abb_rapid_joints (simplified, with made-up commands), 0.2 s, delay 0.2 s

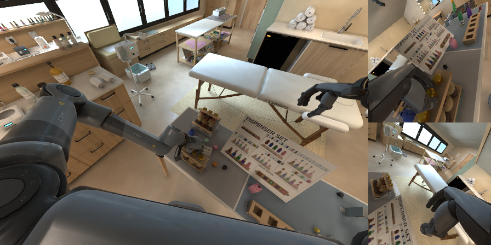R joints 56 117 -60 127 89 -42 32, 522 -389 1316, 0 1 -100, 100 9 0, 40, tips 16 19 124, 26 75 124, 6 75 125, -13 40 67. L joints 68 54 -112 119 13 -24 61, 405 4 1024, 0 0 -100, -41 91 0, 22, tips 18 -27 123, 25 -65 124, 6 -66 124, -13 -40 60. Torso joints 903. Base. Camera 125 12 1650, 60 10 -80, 17 -99 0
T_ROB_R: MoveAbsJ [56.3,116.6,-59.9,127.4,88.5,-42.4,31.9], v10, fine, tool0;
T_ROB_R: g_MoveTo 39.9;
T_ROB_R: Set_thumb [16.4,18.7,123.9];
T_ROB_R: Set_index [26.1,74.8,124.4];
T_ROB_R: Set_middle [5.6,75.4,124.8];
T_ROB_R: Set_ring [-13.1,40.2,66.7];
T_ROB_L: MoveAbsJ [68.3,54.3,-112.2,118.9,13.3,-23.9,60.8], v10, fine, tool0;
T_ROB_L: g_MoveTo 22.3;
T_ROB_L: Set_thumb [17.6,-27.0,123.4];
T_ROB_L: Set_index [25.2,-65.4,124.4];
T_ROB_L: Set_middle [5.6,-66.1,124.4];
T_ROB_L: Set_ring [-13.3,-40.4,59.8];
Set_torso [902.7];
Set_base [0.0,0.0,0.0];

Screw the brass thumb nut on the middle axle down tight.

T_ROB_R: MoveAbsJ [56.3,116.4,-60.0,127.2,88.6,-42.4,31.7], v10, fine, tool0;
T_ROB_R: g_MoveTo 40.2;
T_ROB_R: Set_thumb [16.3,18.8,123.9];
T_ROB_R: Set_index [26.6,75.5,124.4];
T_ROB_R: Set_middle [5.6,74.9,124.0];
T_ROB_R: Set_ring [-13.1,40.2,66.8];
T_ROB_L: MoveAbsJ [69.6,53.8,-113.1,118.4,14.6,-22.7,59.9], v30, fine, tool0;
T_ROB_L: g_MoveTo 28.8;
T_ROB_L: Set_thumb [17.7,-24.7,123.4];
T_ROB_L: Set_index [25.2,-68.4,124.4];
T_ROB_L: Set_middle [5.6,-69.1,124.5];
T_ROB_L: Set_ring [-13.3,-40.4,60.9];
